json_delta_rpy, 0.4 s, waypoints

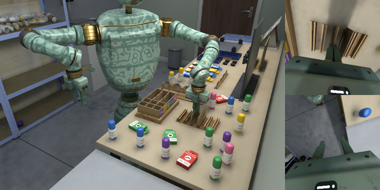R 410 -369 187, 0 1 -100, 86 52 0, 51. L 529 189 59, 0 0 -100, 80 60 0, 2. Base. Camera 1355 -420 697, -82 31 -48, 37 93 -2

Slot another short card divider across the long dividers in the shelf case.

{"right": {"position": {"x": 0.1, "y": 0.1, "z": 0.0}}, "left": {"position": {"x": -7.7, "y": -4.5, "z": 112.5}, "rotation": {"roll": -0.1, "pitch": -0.5, "yaw": -13.9}, "grip": 0.00}}
